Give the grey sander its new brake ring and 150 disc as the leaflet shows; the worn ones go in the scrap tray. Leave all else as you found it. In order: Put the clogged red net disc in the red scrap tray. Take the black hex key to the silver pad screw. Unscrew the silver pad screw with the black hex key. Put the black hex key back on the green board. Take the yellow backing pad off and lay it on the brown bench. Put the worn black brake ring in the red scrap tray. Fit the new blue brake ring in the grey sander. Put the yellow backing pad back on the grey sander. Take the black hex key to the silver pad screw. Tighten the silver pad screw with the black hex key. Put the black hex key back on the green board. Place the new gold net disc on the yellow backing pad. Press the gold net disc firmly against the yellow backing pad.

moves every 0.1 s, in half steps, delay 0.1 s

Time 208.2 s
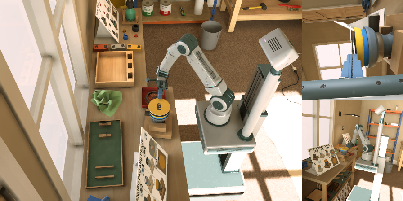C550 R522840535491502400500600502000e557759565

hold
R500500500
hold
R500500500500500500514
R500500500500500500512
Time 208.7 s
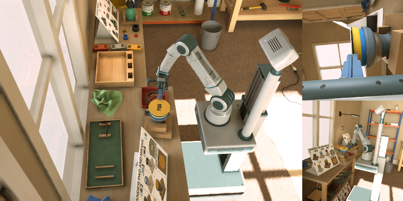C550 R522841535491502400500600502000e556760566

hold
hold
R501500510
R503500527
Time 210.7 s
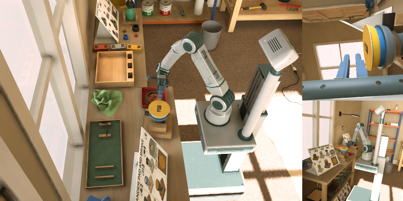C550 R523831532491502400500600502012e563753563

R497510471529500497500
R496512463536500498500
R496512465537500496500
R496512467537500496500
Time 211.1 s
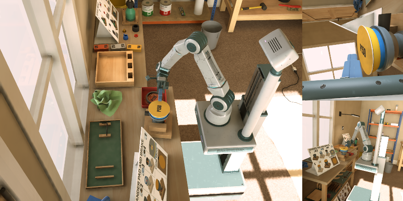C550 R522833527491520403501598520000e567748557

R498512466537500496500
R498512466536500498500
R495512469532500498500
R498516480520500498500
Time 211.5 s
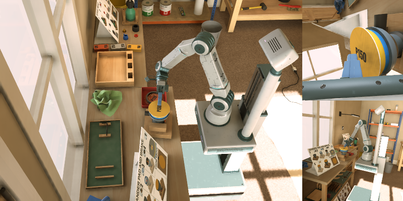C550 R521836520492544411504590544000e574741546

R499522492
R500524502502500500500
R500522502
R500514500
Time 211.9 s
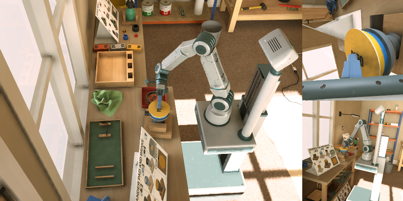C550 R521839518492550414504587550000e575740544

hold
hold
R500484500
R502458504502500498540
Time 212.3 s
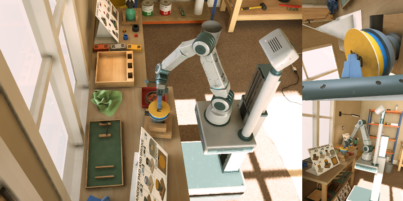C550 R521840518492549413504587549000e574741544

R504434519502500498540
R506426537502500500540
R503426547500502500540
R502426549500500500540
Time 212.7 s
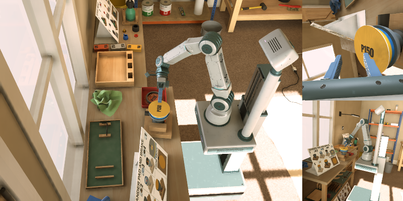C550 R521827523492551414504586550061e582737542

R504426549500500500534
R505430545
R503456529
R501484510
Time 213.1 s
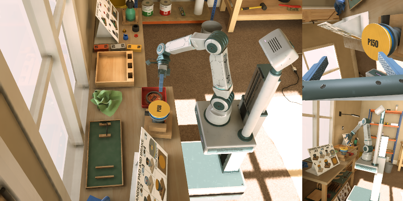C550 R522812532492551414505586551110e589735540

hold
hold
R500500500
hold
